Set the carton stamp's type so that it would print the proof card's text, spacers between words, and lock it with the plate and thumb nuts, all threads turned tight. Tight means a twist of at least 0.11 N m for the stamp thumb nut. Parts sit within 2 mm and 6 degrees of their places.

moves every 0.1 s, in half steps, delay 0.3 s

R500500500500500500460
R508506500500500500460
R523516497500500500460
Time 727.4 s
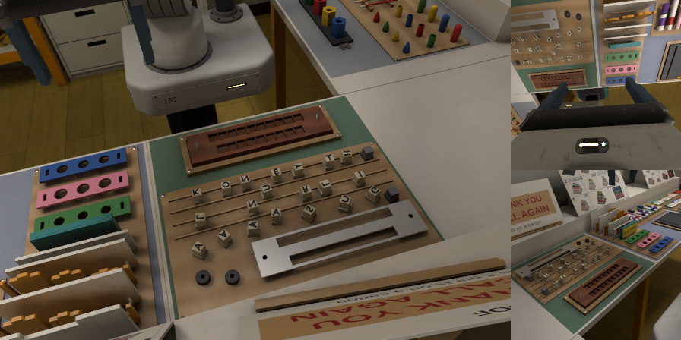C549 R451563354501600500404500474110e448488445

R545534494500500500460
R566550490500500500460
R584564491500500500460
R597572487500500500460
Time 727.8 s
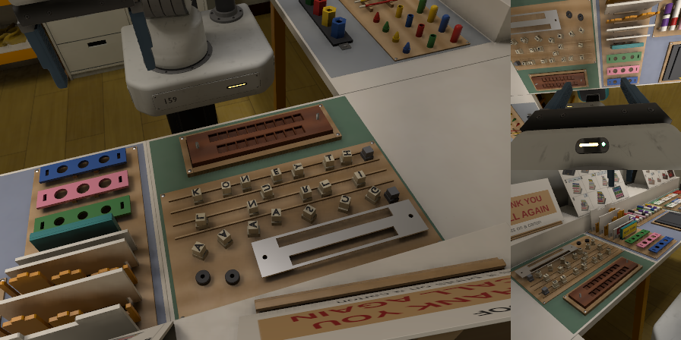C549 R454565354500600500404500474088e448488445

R604578487500500500461
R606580487
R606580487498498500500
R604580487
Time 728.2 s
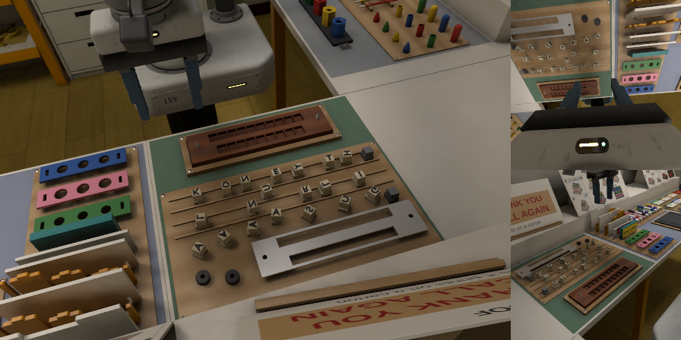C549 R472579351500600500403500474052e452490438

R597574487
R585566489
R565550492
R546534494
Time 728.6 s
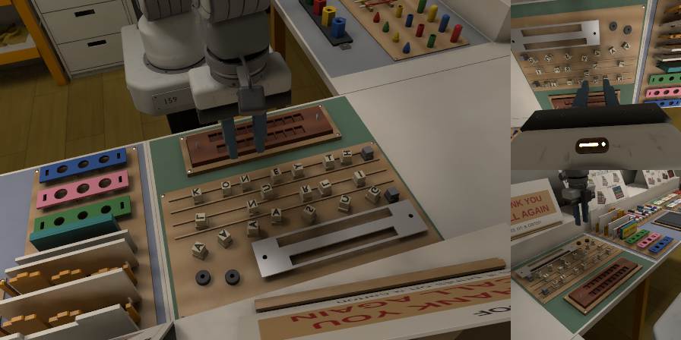C549 R494596348499600500404499473026e462495426

R526518496
R511510498
R502504500
hold
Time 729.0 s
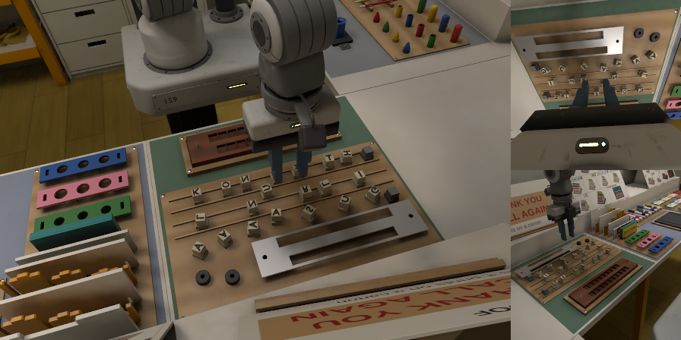C549 R507606346499600500404499473026e471500418

hold
R500500500500498500500
R505502507500490500500
R509506514500478500500
R517512526500462500500
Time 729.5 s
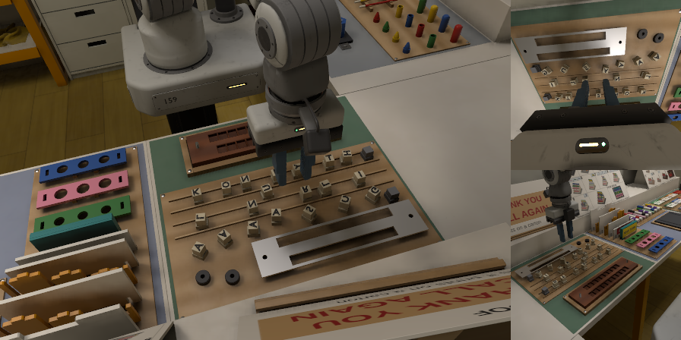C549 R508607346500600500404500473026e472501417

R523516534500446500500
R529520544502434500500
R532524548502426500500
R533526551502422500500
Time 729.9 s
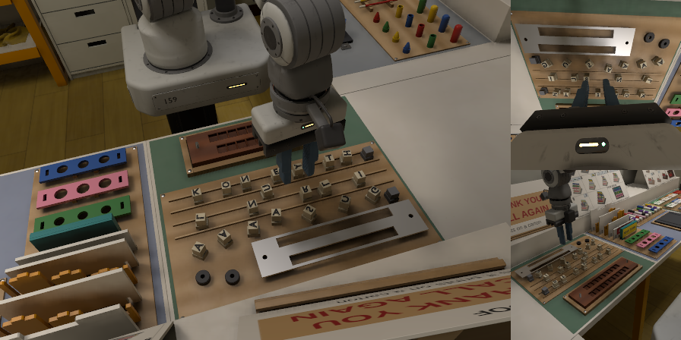C549 R510608349500600499409500458026e472501418

R533524551500422500500
R533524551500422498500
R532524550502424498500
R529522546502432500500
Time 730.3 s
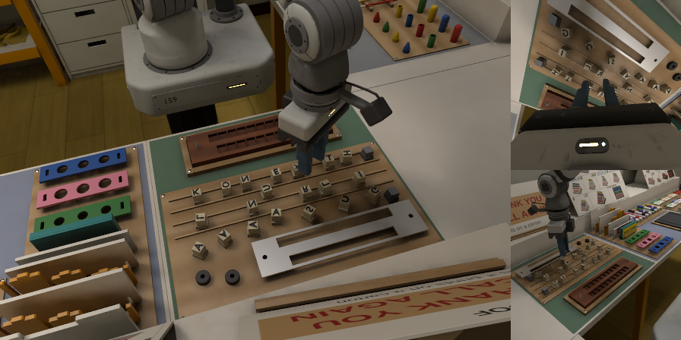C549 R516613359499600500443500418026e476500421

R526518539500442500500
R518514529500456500500
R512510519500472500500
R506508508502486500500
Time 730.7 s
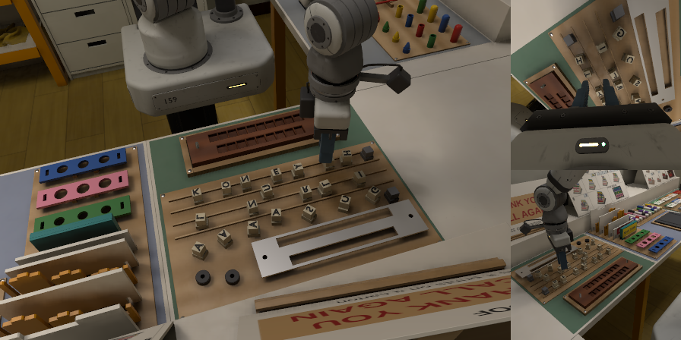C549 R523619369500600500495500400026e479500424

R502506502
R500506500500500498500
hold
hold
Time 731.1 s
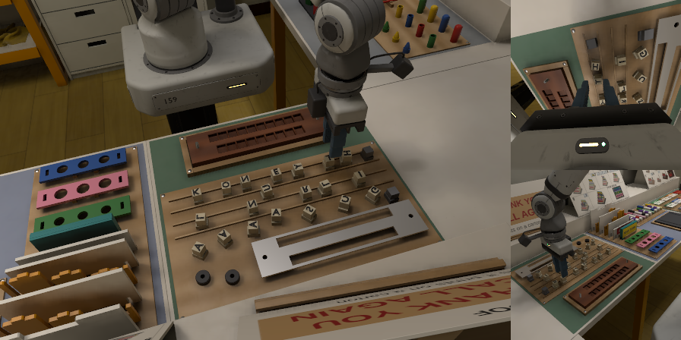C549 R526621374499600501519501402026e482501424

R500500500
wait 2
R492516500
R484530498
R488528497
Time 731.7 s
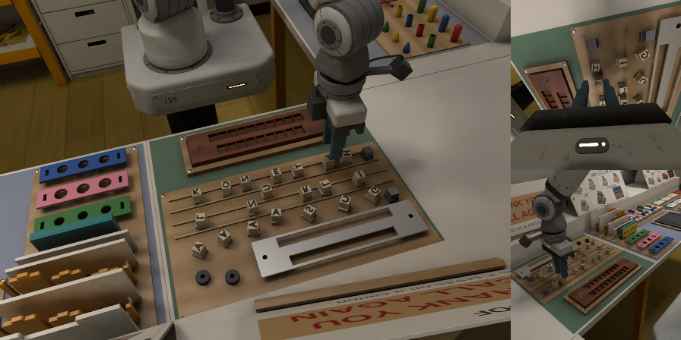C549 R526622374500600500518500402026e482501424

R496514499
hold
R500500500
hold
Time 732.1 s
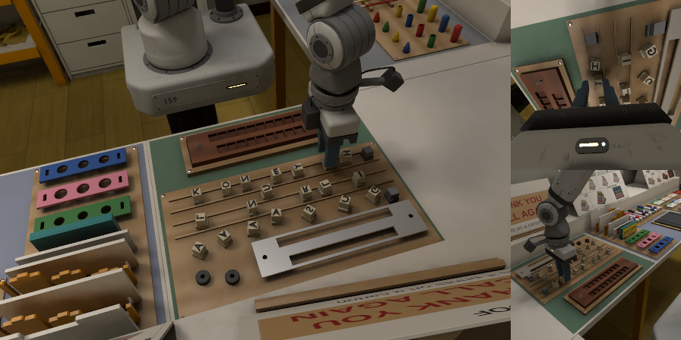C549 R524627373500600501518501402026e482502422

hold
R500500500500502498474
hold
R500500500500500500500
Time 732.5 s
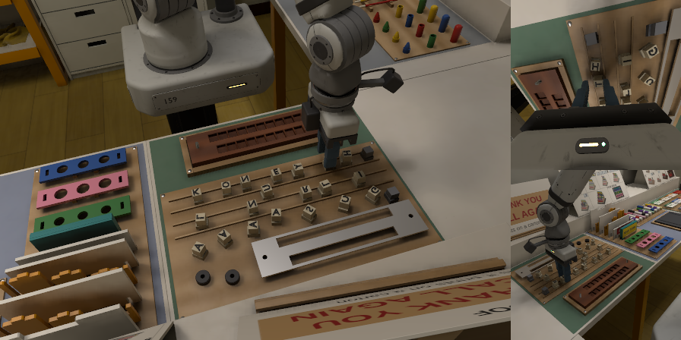C549 R524627374500600500518500402026e483502422

hold
hold
hold
R499488504
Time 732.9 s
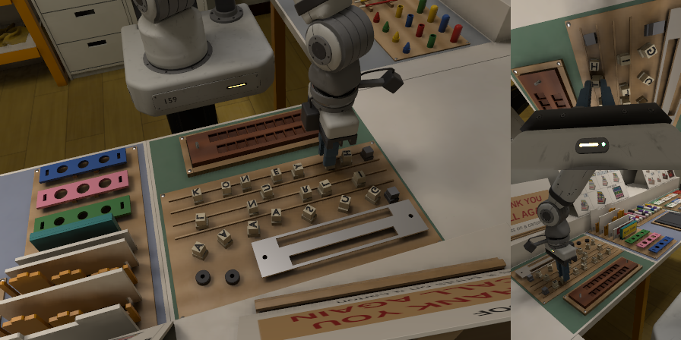C549 R524627373501600500518500402016e482502422

R499466504
R494454507502506500500
R489452504500518500500
R481464504500536500500
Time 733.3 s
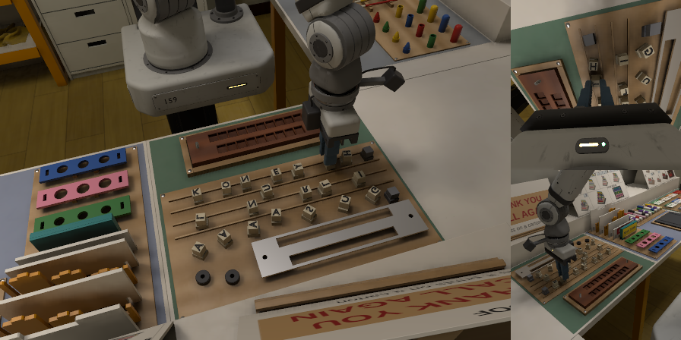C549 R524625373501600500518500402014e482502422

R470476505500554500500
R461486508500570500500
R455494508502580500500
R453498510502586500500
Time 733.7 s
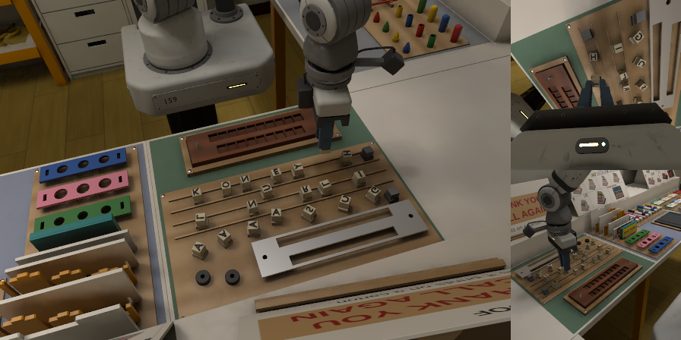C549 R521617374501600500499500400014e477498427

R453498510500590502500
R453498510500590502500
R453500510500590500500
R451500509500590500500
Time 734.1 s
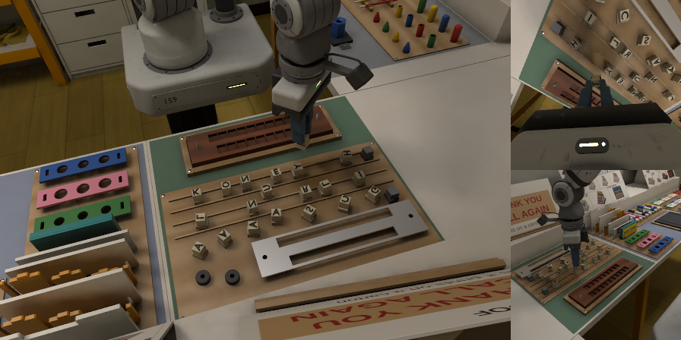C549 R512615376501600501442501418014e472495430

R451498509500590500500
R451498509500590500500
R452500512502590502500
R452500512502590502500
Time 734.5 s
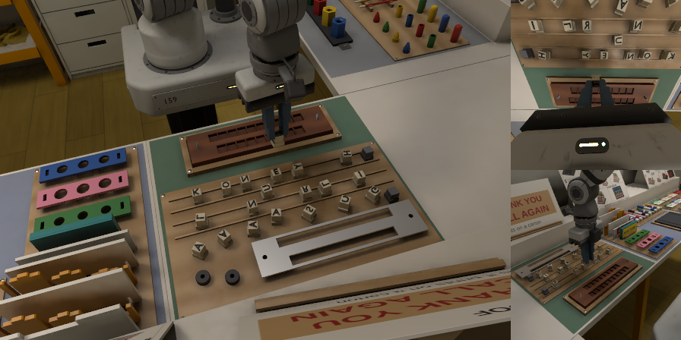C549 R500615379501600500402501480014e465492435

R451500509500590500500
R451500509500590500500
R453500510500590502500
R455502510502584502500
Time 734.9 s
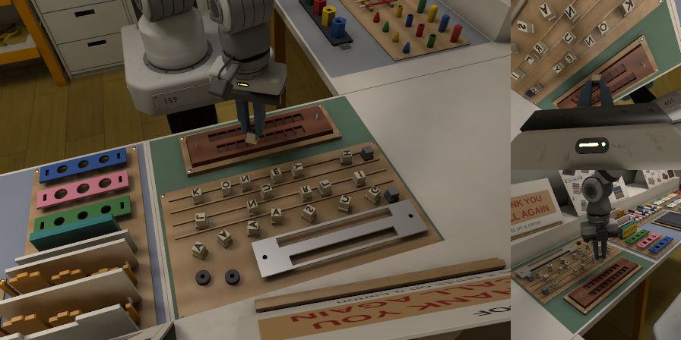C549 R491615381501600500407500538014e461491437

R459506507500574500500
R468508507500560500500
R478512505500542502500
R487512503500524502500
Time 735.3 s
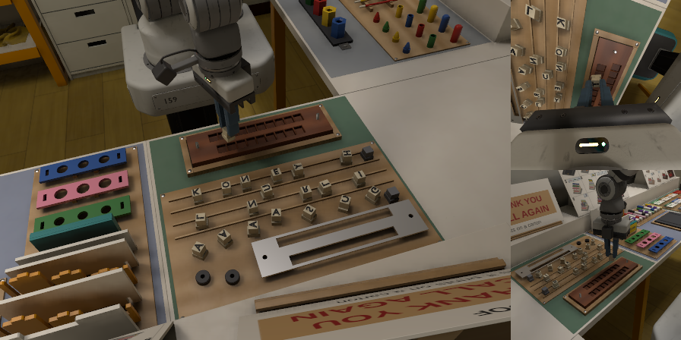C549 R481616383501600501448500586014e457490440

R496512501
R500510500500502500500
R500506500
R500502500
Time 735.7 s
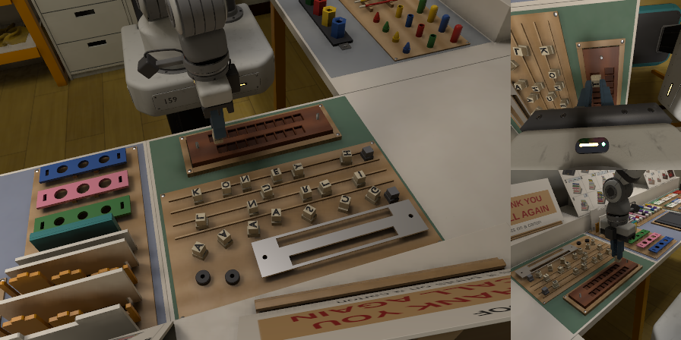C549 R477618384500600500473500596014e456490440

hold
R500500500
hold
hold
R502508498
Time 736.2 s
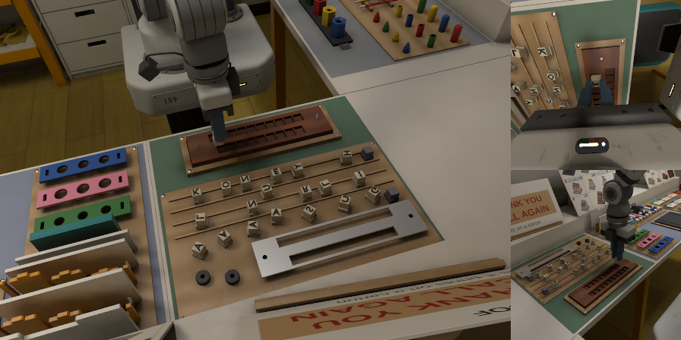C549 R477619384500600500473500596014e456490439

R507516497
R505518497
R502514498
R500510500
R500510502
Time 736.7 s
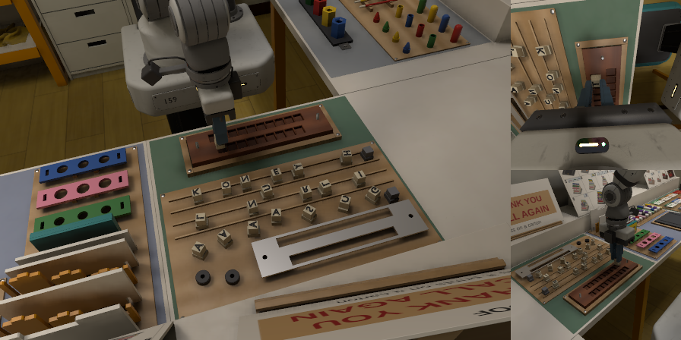C549 R478622383500600500473500596014e457490437

R500512502
R498512500
hold
hold
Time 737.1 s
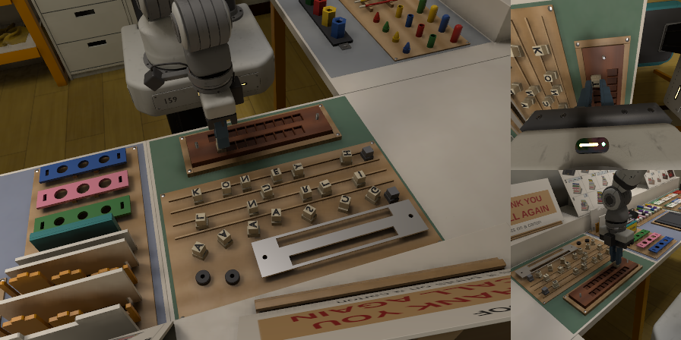C549 R478624383500600500473500596014e458491435

R500500500
hold
hold
hold
R500500500500500500512
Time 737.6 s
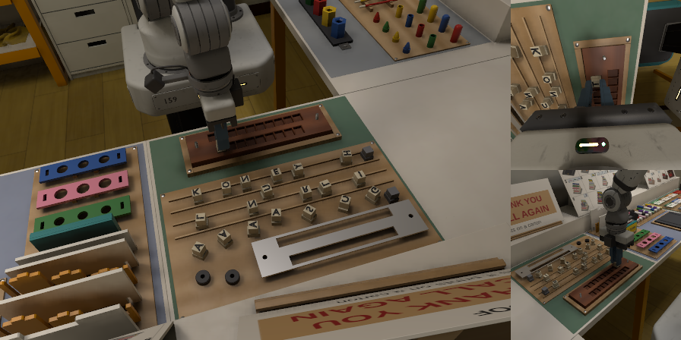C549 R478625383500600500473500596014e458491434

hold
hold
hold
R500494500
R500484500
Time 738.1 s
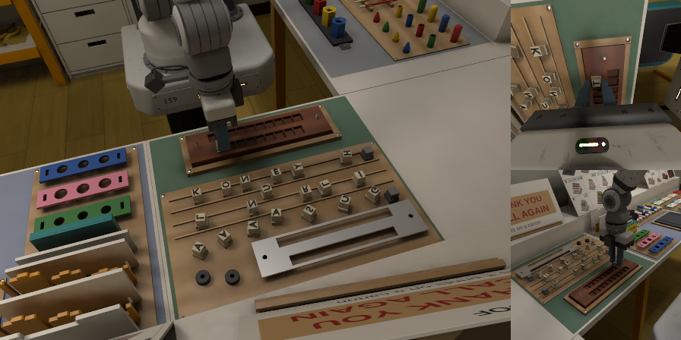C549 R478625383500600500473500596026e459491434

R504476499500496498500
R521476497500486498500
R543480493500470500500
R572486490500452500500
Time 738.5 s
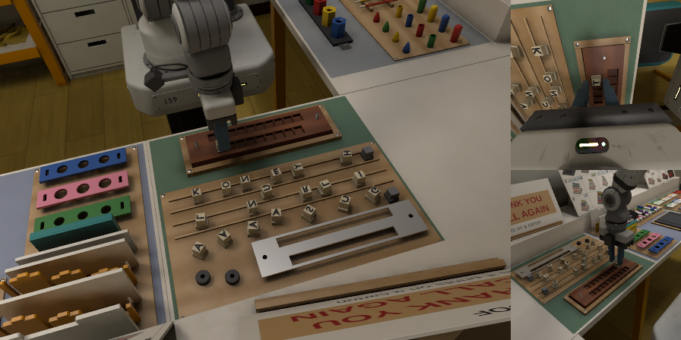C549 R478623383500600500473500596026e458491436

R593492487500436500500
R613498483500422500500
R623500483500416498500
R627502484500414498500
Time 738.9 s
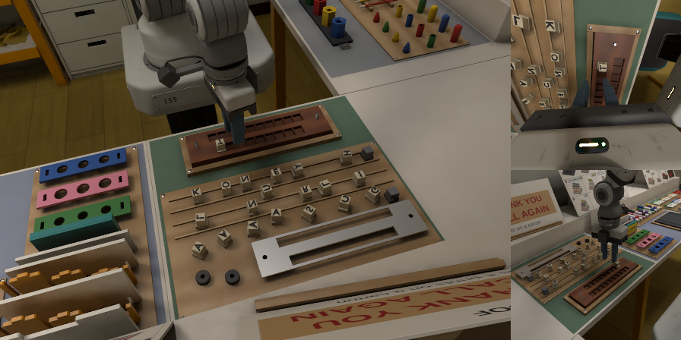C549 R489619381501600500448500586026e462492435

R621504483500416498500
R608508484500426498500
R587512487500440498500
R561514492500456498500
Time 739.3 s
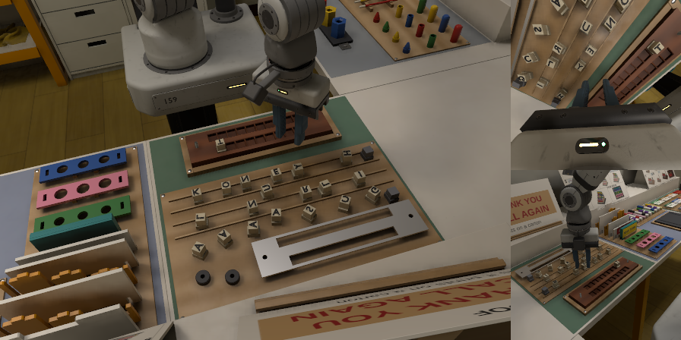C549 R515619377500600500408500540026e476497429

R538514494500472498500
R517512498
R504510499
hold
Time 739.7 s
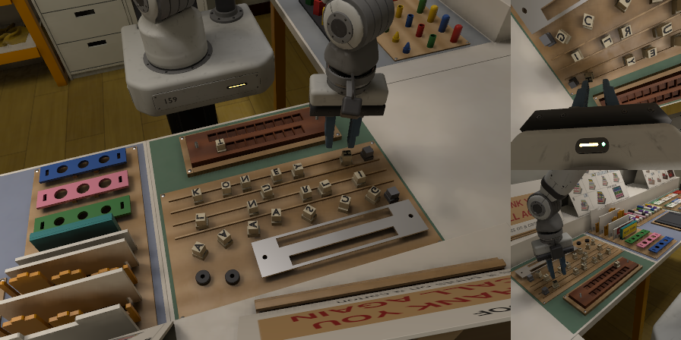C549 R532621375500600501400500500026e484502424

R500502500
hold
hold
hold
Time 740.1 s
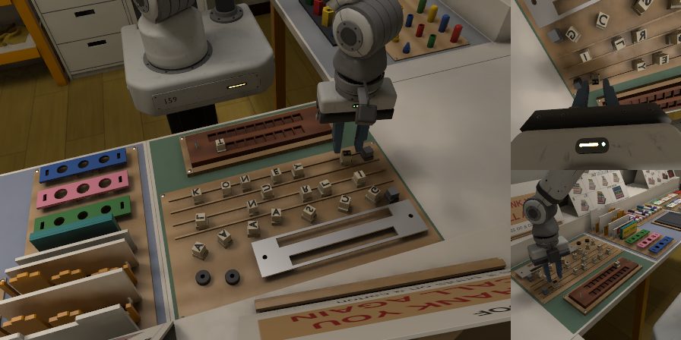C549 R533623375501600501400501498026e485503424

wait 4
R500516502
R502532502
R502528502
R500514500
R500504500
